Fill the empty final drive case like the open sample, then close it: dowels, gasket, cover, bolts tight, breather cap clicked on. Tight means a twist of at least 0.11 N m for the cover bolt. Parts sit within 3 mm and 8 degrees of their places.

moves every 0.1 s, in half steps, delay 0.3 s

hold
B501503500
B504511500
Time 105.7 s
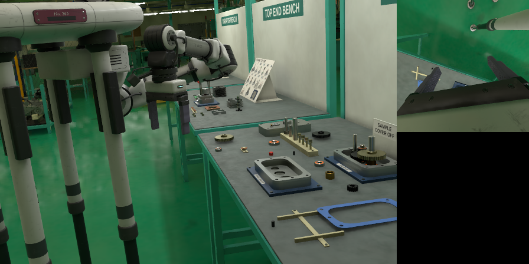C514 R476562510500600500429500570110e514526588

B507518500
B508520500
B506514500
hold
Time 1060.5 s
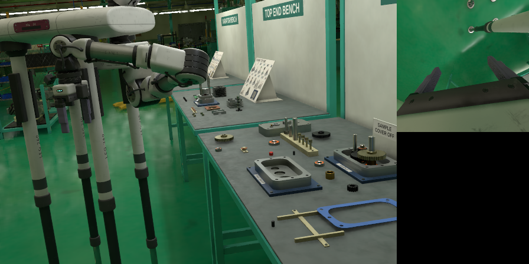C514 R404562544501600500525500597110e492526549

hold
hold
hold
hold
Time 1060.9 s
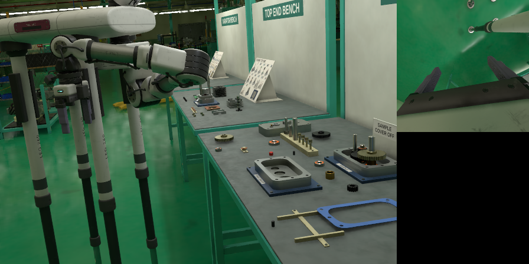C514 R405562543500600500525500597110e492526548

B499497500
B498490500
B496482500
B494479500
B495483500
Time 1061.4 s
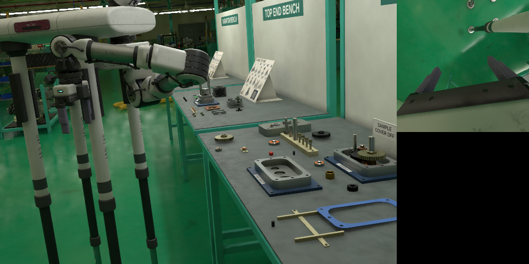C514 R405562543500600500525500597110e492526548

hold
hold
hold
hold
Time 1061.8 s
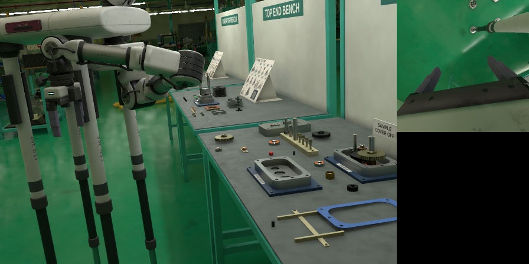C514 R401562535500600500525500597110e488526541

hold
hold
hold
B501503500
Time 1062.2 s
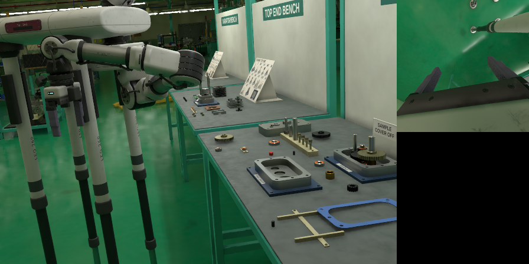C514 R401562536500600500525500597110e488526541

B502511500
B503518500
B504521500
B503516500
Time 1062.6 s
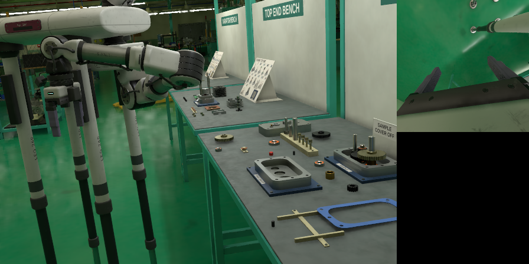C514 R401562536500600500525500597110e489526542

hold
hold
hold
hold
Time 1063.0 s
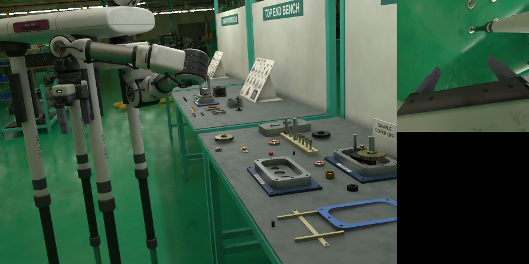C514 R405562544500600500525500597110e492526549

hold
hold
hold
B502496500
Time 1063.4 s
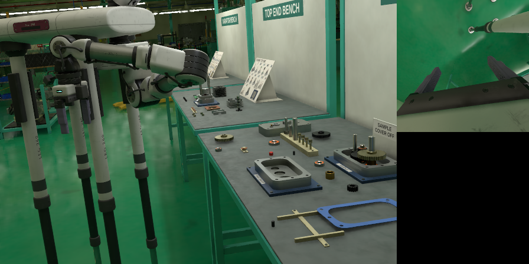C514 R405562543500600500525500597110e492526549

B507488500
B511480500
B513476500
B512479500
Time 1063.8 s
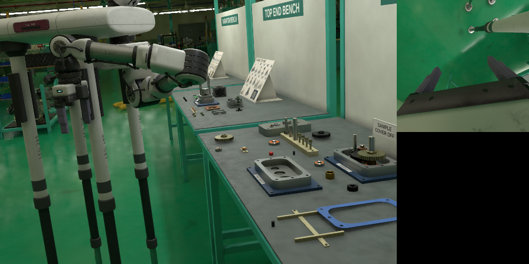C514 R405562542500600500525500597110e492526548

B507488500
hold
hold
hold
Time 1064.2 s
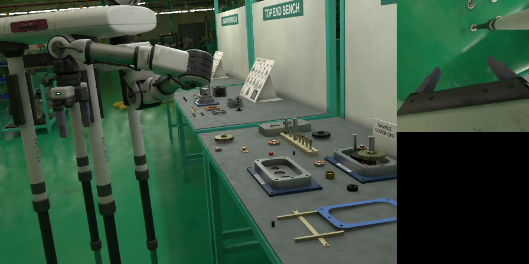C514 R408562531500600500525500597110e495526538

hold
hold
hold
hold
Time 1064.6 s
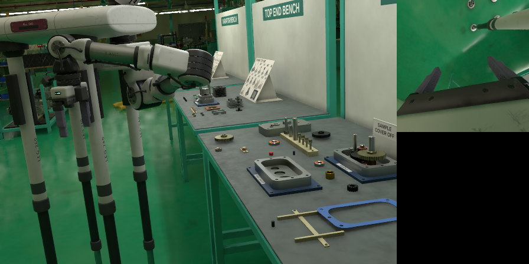C514 R407562532500600500525500597110e495526537

B496501500
B486504500
B478506500
B479505500
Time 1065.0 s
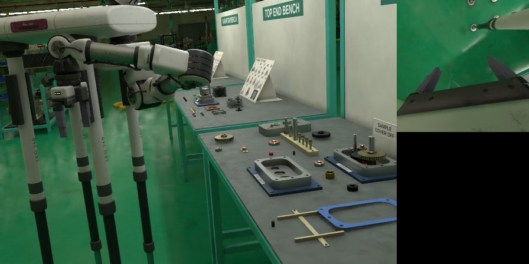C514 R407562532500600500525500597110e494526537

hold
hold
hold
hold
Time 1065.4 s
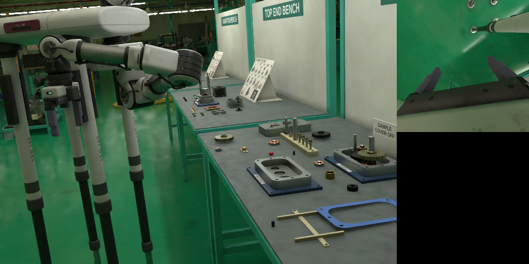C514 R399562536501600500525500597110e487526541

hold
hold
hold
hold
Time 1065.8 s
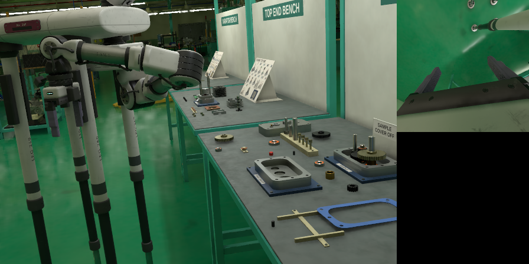C514 R401562536500600500525500597110e488526541

hold
B501504500
B503512500
B505519500
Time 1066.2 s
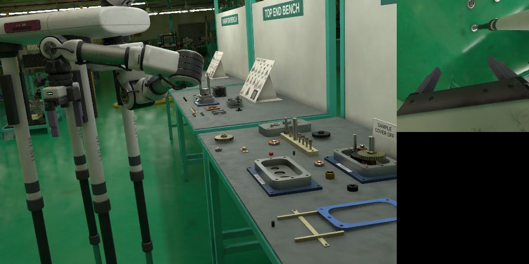C514 R401562536500600500525500597110e488526541

B506521500
B505516500
hold
hold
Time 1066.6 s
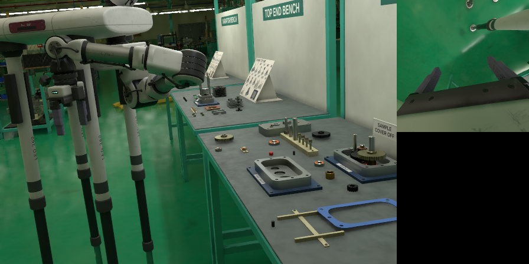C514 R404562541500600500525500597110e490526545

hold
hold
hold
hold
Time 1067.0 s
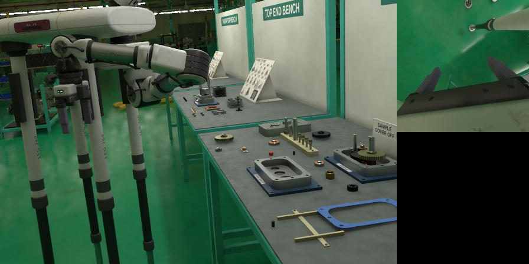C514 R405562543500600500525500597110e492526548

hold
B501499500
B504493500
B509484500
B512477500
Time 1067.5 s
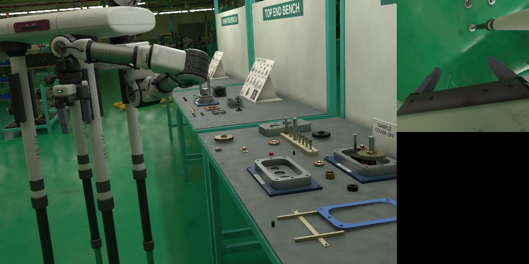C514 R405562543500600500525500597110e492526548

B512477500
B508484500
B503494500
hold
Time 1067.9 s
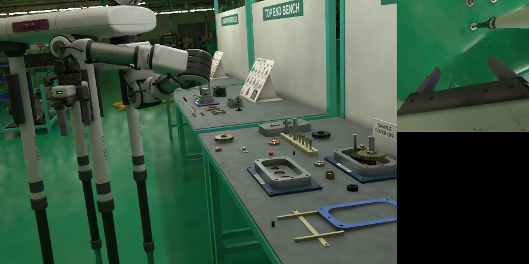C514 R407562535500600500525500597110e494526542

hold
hold
hold
hold
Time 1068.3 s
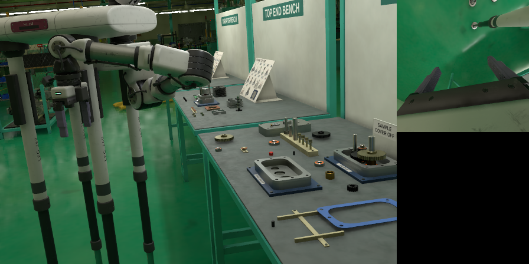C514 R408562532500600500525500597110e495526537

hold
B501504500
B503511500
B505518500
B506519500
